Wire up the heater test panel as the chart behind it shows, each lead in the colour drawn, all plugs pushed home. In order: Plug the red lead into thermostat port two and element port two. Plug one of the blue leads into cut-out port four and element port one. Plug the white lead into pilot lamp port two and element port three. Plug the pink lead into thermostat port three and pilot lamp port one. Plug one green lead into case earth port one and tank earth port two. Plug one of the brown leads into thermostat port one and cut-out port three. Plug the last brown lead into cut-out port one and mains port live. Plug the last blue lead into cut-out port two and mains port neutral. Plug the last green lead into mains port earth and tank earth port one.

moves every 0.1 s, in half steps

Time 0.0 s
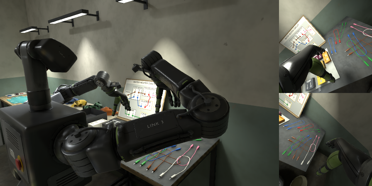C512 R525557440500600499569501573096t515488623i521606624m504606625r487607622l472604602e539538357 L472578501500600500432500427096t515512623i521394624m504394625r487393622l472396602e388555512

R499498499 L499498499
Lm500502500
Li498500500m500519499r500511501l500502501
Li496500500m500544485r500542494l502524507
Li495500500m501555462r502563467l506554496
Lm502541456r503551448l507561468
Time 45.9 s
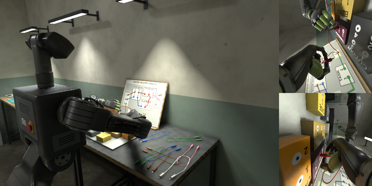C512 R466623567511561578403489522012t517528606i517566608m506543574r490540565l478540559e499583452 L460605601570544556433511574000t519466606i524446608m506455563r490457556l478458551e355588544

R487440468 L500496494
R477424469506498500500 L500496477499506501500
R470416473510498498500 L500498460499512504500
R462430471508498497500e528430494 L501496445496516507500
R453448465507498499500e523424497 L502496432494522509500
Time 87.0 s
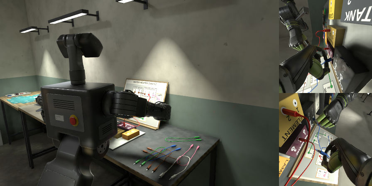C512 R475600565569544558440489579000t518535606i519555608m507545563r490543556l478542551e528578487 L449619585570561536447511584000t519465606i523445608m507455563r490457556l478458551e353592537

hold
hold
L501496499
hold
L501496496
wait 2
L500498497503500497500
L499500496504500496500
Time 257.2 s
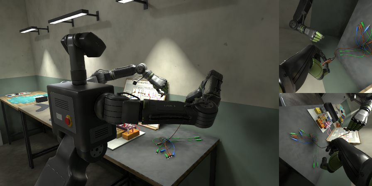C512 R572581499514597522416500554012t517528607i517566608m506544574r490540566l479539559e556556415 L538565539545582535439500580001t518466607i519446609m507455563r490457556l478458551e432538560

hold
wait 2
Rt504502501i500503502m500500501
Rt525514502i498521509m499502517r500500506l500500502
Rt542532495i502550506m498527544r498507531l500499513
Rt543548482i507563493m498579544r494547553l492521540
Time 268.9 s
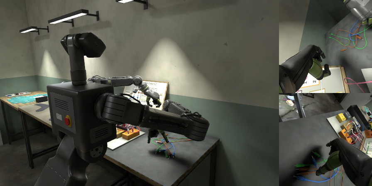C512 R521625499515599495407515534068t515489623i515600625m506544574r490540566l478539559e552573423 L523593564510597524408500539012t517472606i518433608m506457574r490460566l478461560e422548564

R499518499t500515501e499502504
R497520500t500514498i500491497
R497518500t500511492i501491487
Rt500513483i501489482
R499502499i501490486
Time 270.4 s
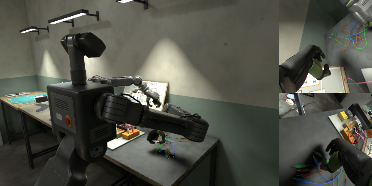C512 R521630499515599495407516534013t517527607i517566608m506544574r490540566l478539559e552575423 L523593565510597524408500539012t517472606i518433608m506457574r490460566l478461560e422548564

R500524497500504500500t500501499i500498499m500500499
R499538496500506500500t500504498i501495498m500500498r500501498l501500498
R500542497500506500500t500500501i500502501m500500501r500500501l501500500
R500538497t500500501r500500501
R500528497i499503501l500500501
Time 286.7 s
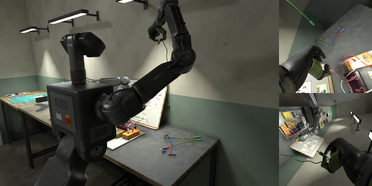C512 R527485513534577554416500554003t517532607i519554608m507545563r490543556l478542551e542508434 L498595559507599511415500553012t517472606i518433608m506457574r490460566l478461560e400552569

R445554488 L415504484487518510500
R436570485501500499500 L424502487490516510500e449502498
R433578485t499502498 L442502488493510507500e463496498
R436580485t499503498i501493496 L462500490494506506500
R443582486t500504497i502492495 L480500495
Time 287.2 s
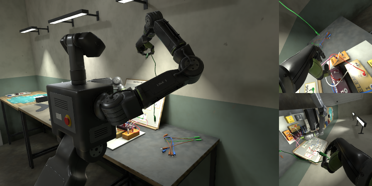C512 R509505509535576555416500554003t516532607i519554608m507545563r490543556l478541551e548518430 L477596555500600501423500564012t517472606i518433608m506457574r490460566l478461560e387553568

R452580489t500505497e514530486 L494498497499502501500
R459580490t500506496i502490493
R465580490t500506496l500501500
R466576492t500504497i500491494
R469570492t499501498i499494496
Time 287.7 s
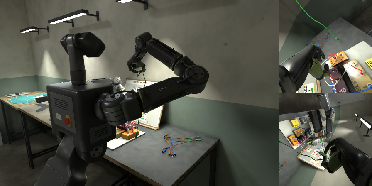C512 R497528507534576555416500554001t517533607i521554609m507545563r490543556l478542551e552527427 L477596555500600500424500565012t517472606i518433608m506457574r490460566l478461560e386553568

R476552493500500500500t499500498
R484536496
R494534500m500500501l500499500
R501540504r500499500
R504552507
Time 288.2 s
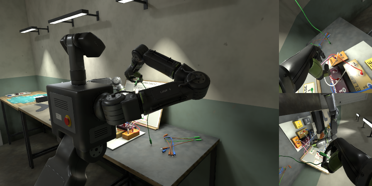C512 R494539507534576555416500554003t516532606i519554608m507545563r490543556l478542551e554533427 L476596555500600500424500565012t517472606i518433608m506457574r490460566l478461560e386553568

R507560510e506532494
R510562518e504534499
R516562530500500500500e504538504
R527552546
R537538565
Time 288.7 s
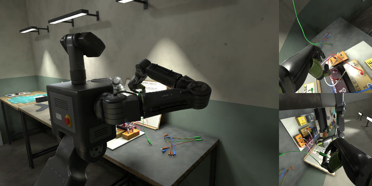C512 R498557515534576555416500554003t516532606i519554608m507545563r490542556l478541551e555542427 L477596555500600500424500565012t517472606i518433608m506457574r490460566l478461560e387553568

R540532573
R542532575500500500500t500502499i501494496
R542534575t500503498i501493495r500501500
R540534573499500501500t501504498i502492495m500500499
R540540570497500503500t500505497i502491494
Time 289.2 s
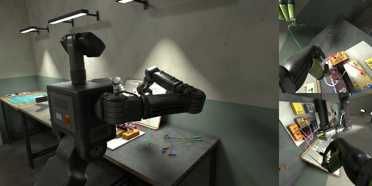C512 R510567536534577553416500554002t517532607i519554608m507545563r490543556l478541551e553550437 L477596555500600500424500565012t517472606i518433608m506457574r490460566l478461560e386553568

R539548569496500504500t500506496i502490493
R537556568492500506500
R536560563490500507500
R535566562489500509500i500490493e475522551
R534570559486500509500
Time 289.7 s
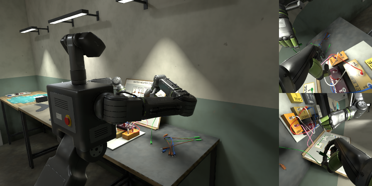C512 R519582554530583547416500554001t517533607i521554608m507545563r490543556l478541551e547557450 L477596555500600500424500565012t517472606i518433608m506457574r490460566l478461560e386553568

R533568555486500509500
R527560549487500510500
R520546537490500507500
R514530522496500504500 L500498497
R509512508499502501500t500503497i502491494l501501500
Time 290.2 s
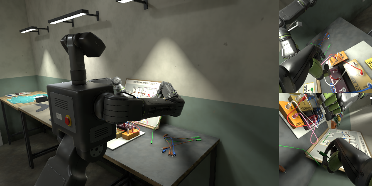C512 R526600568523590536415500553002t517533607i519555609m507545563r490543556l478541551e538562464 L476596555500600500424500565012t517472606i518433608m506457574r490460566l478461560e386553568

Rt500500498i502493496
Ri501494496
hold
Rm500500501l500499500
hold
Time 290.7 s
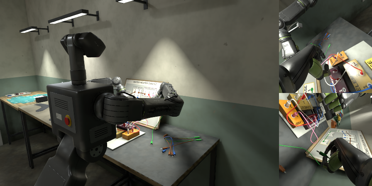C512 R526600568523591536416500554003t517532606i519554608m507545563r490543556l478542551e537562464 L476596555500600500424500565012t517472606i518433608m506457574r490460566l478461560e386553568

R501496496 L501498496
L503498494
R501496496
hold
hold
hold
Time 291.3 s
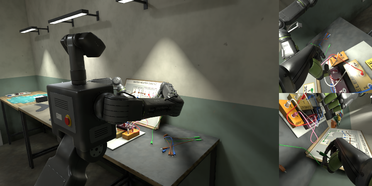C512 R527600568523590536416500554003t517532606i519554608m507545563r490543556l478541551e537562464 L477596555500600500424500565012t517472606i518433608m506457574r490460566l478461560e387553568

R510496487497500503500 L514510486501494501500
R524496476492500506500 L531524471503486503500
R539496463486500509500 L548540454504476504500
R545496454483500511500 L560554444506468506500
R539496460485500510500 L567558437504466507500e571506499
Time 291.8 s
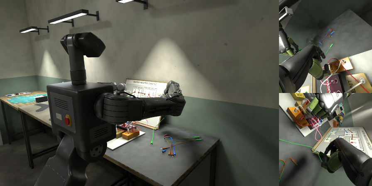C512 R535600560516595525416500554003t517532606i519554608m507545563r490543556l478541551e539561463 L489607545495600502412494548012t517472606i518433608m506457574r490460566l478461560e395555568

R527496473490500507500 L567558437504466507500
R511496486494500503500 L569560439504466507500
L567560440504466507500
L564556440504466507500
L559552446503468506500
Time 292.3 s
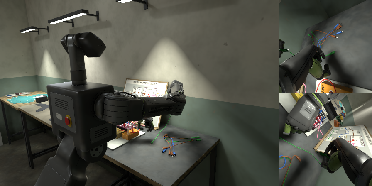C512 R538600557514597522416500554003t517532606i519554608m507545563r490543556l478541551e539560463 L507624529486599502403486518012t517472606i518433608m506457574r490460566l478461560e419560565

L546540459501476504500
L531526471501484501500
L514512486501490501500
hold
hold
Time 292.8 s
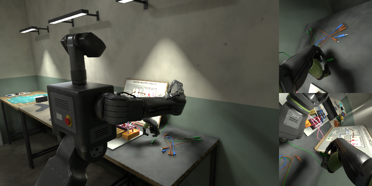C512 R538600557514597522416500554003t517532606i519554608m507545563r490543556l478541551e539560463 L513629524484599501402484507012t517472606i518433608m506457574r490460566l478461560e430564560

hold
hold
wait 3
R496498499 L497498500
hold
hold
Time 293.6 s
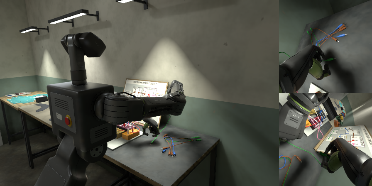C512 R537600557514597522416500554003t517532606i519554608m507545563r490543556l478541551e539560463 L513629525484599501402484507012t517472606i518433608m506457574r490460566l478461560e430564560

hold
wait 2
L501504499500506500500e504496499
L504510499501514499500
L508514500501518499500
L510518498500520500500
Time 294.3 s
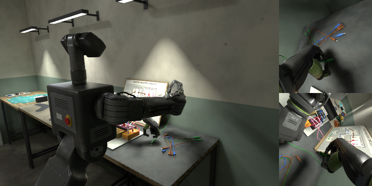C512 R537600557514597522416500554003t517532606i519554608m507545563r490543556l478541551e539560463 L514631525485599503402484515012t517472606i518433608m506457574r490460566l478461560e431564559

L510520498500522500500
L510520498501522499500
L507524499501520499500
L504528499499514499500
L503526500500508500500
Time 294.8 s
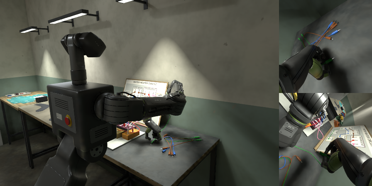C512 R537600557514597522416500554003t517532606i519554608m507545563r490543556l478541551e539560463 L517638525485599505407484533012t517472606i518433608m506457574r490460566l478461560e433568557

L500520500
L499512499
hold
hold
Li499498502
L496504499500500500500
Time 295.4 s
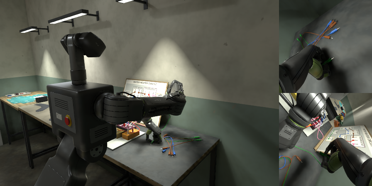C512 R537600557514597522416500554003t517532606i519554608m507545563r490543556l478541551e539560463 L518640525486599506407485535011t517472606i518435606m506457574r490460566l478461560e434570556

L500498497499500499500
L504496496499500496500i499497503
L507498496497500492500
L506498494496500490500
L504500496496500490500
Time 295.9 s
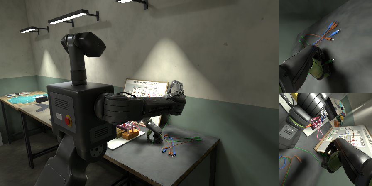C512 R537600557514597522416500554003t517532606i519554608m507545563r490543556l478541551e539560463 L519640524492600503407492535012t517472606i517433609m506457574r490460566l478461560e432571557

L504500496497500492500
Lt500500501
hold
Lt500496500i500505499
Lt500495500i501506499
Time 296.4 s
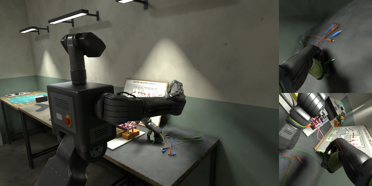C512 R537600557514597522416500554003t517532606i519554608m507545563r490543556l478541551e539560463 L520640524496600502407496535012t517472607i517433609m506457574r490460566l478461560e431572557

Li501506499
Li501506500
Li500505500
Lt500499500i500505500
Lt500497500i500506500
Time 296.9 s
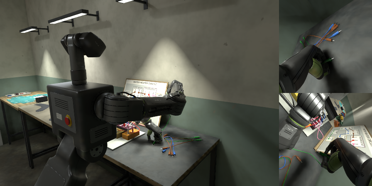C512 R537600557514597522416500554003t517532606i519554608m507545563r490543556l478541551e539560463 L520641524496600502406495535002t517467607i518442608m506457574r490460566l478461560e431572557

Lt500501499i500501499
Lt501499498i501502498m500500499r500500499l501499499
Lt501496497i501504496m500500497r500500497l501500497
Lt501494497i501505497l501500497
L500500497500500497500t500495498m500500497r500500497l501500497
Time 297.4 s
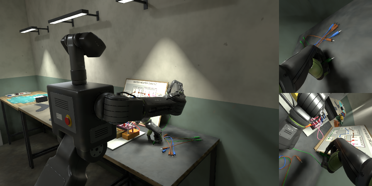C512 R537600557514597522416500554003t517532606i519554608m507545563r490543556l478541551e539560463 L520641524496600502406495535000t518466605i519444607m506457572r490460564l479461557e431572557

L501502496497500494500t500495499i501506498m500500497r500500497l501500497
L503504497497500494500m500500497
L501504499499498496500t500495498m500500497r500500497l500500498
Lm500500497l500500498
L500504497499500499500m500500497r500499497l500499498
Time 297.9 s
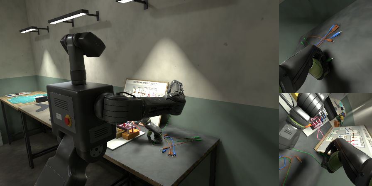C512 R537600557514597522416500554003t517532606i519554608m507545563r490543556l478541551e539560463 L521641524500600500406500535000t518465605i519444608m506457567r490460560l479461554e430574557

hold
Li501506497m500500497r500499498l500499499
hold
hold
Lt500497499i500503498m500499500
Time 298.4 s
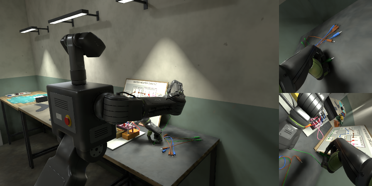C512 R537600557514597522416500554003t517532606i519554608m507545563r490543556l478541551e539560463 L521641524500600500406500535000t517465605i519445608m506457563r490459557l479460552e430574557

Lt500499500i500501500m500500501
Lt500502500i500498500
Lt500505500i500496500
Lt500509501i499490500m500500502r500500502l500500502
Lt500509502i499489500m500500506r500500504l501502503
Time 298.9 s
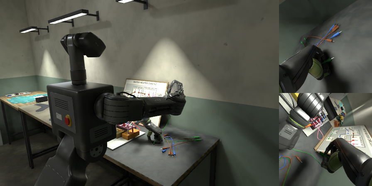C512 R537600557514597522416500554003t517532606i519554608m507545563r490543556l478541551e539560463 L521641524500600500406500535006t517470605i519441606m506457565r490459558l479460552e430574557

Lt500505501i498489501m500500506r500501503l500501505
Lt500503501i499493501m500500506
Lt500501501i500499501m500500505r500501505l500500504
Lt500497500i500504500m500500502r500500504l501500502
Lt500495499i501507499m500500497r499499500l501499498
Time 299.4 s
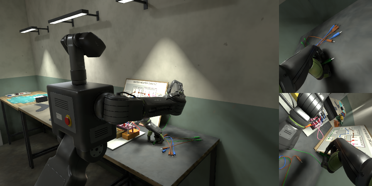C512 R537600557514597522416500554003t517532606i519554608m507545563r490543556l478541551e539560463 L521641523500600500406500535014t517474606i518432607m506457573r491460564l479461559e430574557

Lt500494498i501507498m500500497r500500497
L497494500501500501500i501505499m500500497r500500497e504490501
L493480501504500507500m500500497r500500497l500500498
L489464503506500511500t500504502i499495502m500500502r500500504l500501504
L484452504506500514500t500504502m500499504
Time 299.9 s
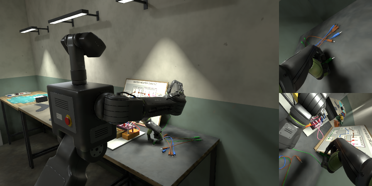C512 R537600557514597522416500554003t517532606i519554608m507545563r490543556l478541551e539560463 L520638524496600502406495535006t517469605i518439606m506457569r490460561l479460556e431570558

L484450504506500517500m500500506
L489458503506500514500m500500503
L492472500503500508500r500500501
hold
hold
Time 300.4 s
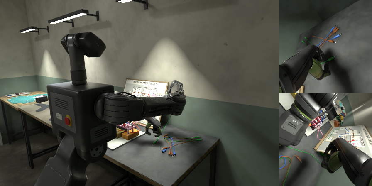C512 R537600557514597522416500554003t517532606i519554608m507545563r490543556l478541551e539560463 L517629525486599505407485534011t517472606i518434607m506457574r490460566l479461560e433563559

L499498499
hold
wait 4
L506514494500506500500
L513532490501514501500
L515542487501514501500
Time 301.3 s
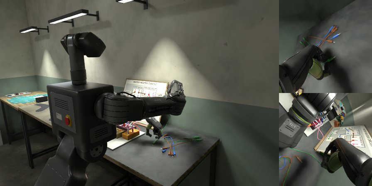C512 R537600557514597522416500554003t517532606i519554608m507545563r490543556l478541551e539560463 L518631524486599506409484537011t517472606i518434607m506457574r490460566l479461560e435566557

L513544490500512500500
L506536494501508499500e513518487
L500524497e507510493
L499512499e504506496
hold
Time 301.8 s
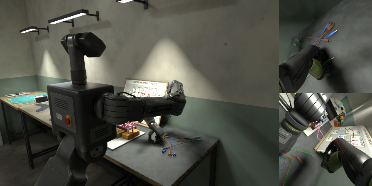C512 R537600557514597522416500554003t517532606i519554608m507545563r490543556l478541551e539560463 L521641523486599508412484544010t517472606i518435606m506457574r490460566l479461560e438570554

Li499499502
hold
Li499498503
L496502499499500501500i499497503
L499498499499500499500
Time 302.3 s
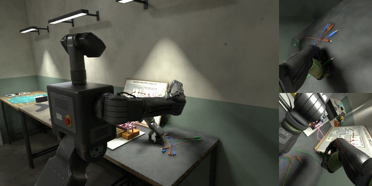C512 R537600557514597522416500554003t517532606i519554608m507545563r490543556l478541551e539560463 L521640523487599507412485545010t517472606i518436606m506457574r490460566l479461560e438570554

L503496497497500494500i499496503
L506496494494500492500
L507496493496500490500
L506496494496500490500
L504496496496500493500
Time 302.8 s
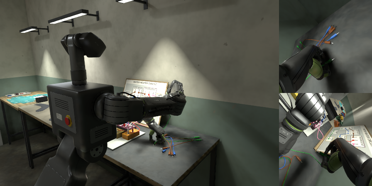C512 R537600557514597522416500554003t517532606i519554608m507545563r490543556l478541551e539560463 L523640522494600503411494545012t517472606i517432610m506457574r490460566l479461560e436572555

Li500501498
Li500502498
Lt500497500i501506498
Lt500496500
Li500505500
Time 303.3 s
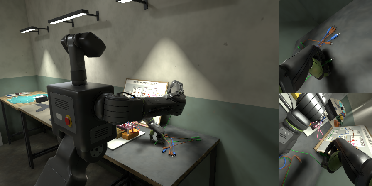C512 R537600557514597522416500554003t517532606i519554608m507545563r490543556l478541551e539560463 L524640521496600502411495545008t517470606i518437607m506457574r490460566l479461560e435572555

Lt500498500i500505500
Lt500498500
Lt500498500i500505500
Lt500497500i500505500
Lt500497500i500505500
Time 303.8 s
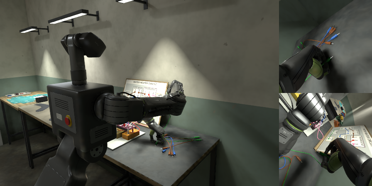C512 R537600557514597522416500554003t517532606i519554608m507545563r490543556l478541551e539560463 L524640522496600502411495545001t517466606i518443608m506457574r490460566l479461560e435572555

Lt500501500i500501500
Lt501499498i501502498m500500499r500500499l500500499
Lt501496497i501504497m500500497r500500497l500500497
Lt501494497i501505497l501500497
Lm500500497r500500497
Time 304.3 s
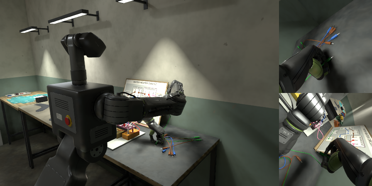C512 R537600557514597522416500554003t517532606i519554608m507545563r490543556l478541551e539560463 L524640522495600502411495545001t518466606i519444608m506457572r490460564l479461557e435572555

L500500497500500497500t500493497i501507497m500500497r500500497l501499497
L501502496497500494500m500500497
L501504496497500494500m500500497r500500497l500500498
L501506496499500496500m500500497r500500497l500500498
hold
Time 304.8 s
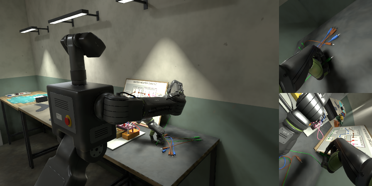C512 R537600557514597522416500554003t517532606i519554608m507545563r490543556l478541551e539560463 L524640521499600501411499545001t517466607i519444608m506457567r491460559l479460554e435574555

L499504499499500499500i501506497m500500497r499499498l500499498
hold
hold
Lm500499498r500499499l500499499
hold
L496502499
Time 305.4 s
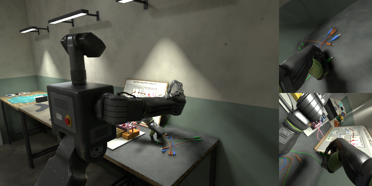C512 R537600557514597522416500554003t517532606i519554608m507545563r490543556l478541551e539560463 L525640521500600500411500545001t517466606i519444608m507456563r490459557l478459552e434574555

L496498499m500499500r500499499
Lt501496498i501504498
L499498499t500499500i500501500m500501500r500500501
Lt500502500i500498500m500501500r500501501
Lt500504500i500496500
